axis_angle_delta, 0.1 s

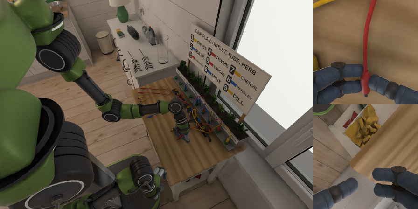R 271 -211 841, 44 22 -87, 52 73 45, 18, tips 0 -18 129, 12 17 130, -12 17 131. L 471 -22 773, -7 -1 -100, 19 -98 0, 5, tips 0 11 126, 12 -11 130, -12 -10 130. Base. Camera 243 -390 1608, 18 62 -77, 92 -38 -9

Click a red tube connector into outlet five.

right position: 0.0 0.0 0.0; thumb: 0.0 0.0 0.0; index: 0.0 0.0 0.0; middle: 0.0 -0.1 0.0
left position: 0.0 0.0 1.7; gripper: 0.0; thumb: 0.0 -1.4 -0.9; index: 0.0 1.3 -0.7; middle: 0.0 1.3 -0.8
base: 0.0 0.0 0.0
